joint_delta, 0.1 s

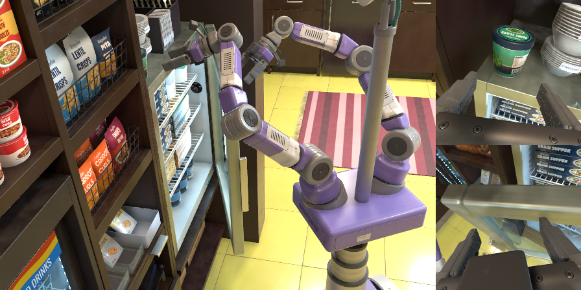R joints -36 44 36 53 0 65 -37, 316 319 730, -17 78 -60, 98 17 -6, 94. L joints 97 33 134 86 62 -98 57, 344 561 820, 35 87 -34, 93 -38 0, 94. Torso joints 247. Camera -1139 789 1437, 81 -20 -55, -28 -96 -6

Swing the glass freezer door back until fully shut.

R459528482481458433478500
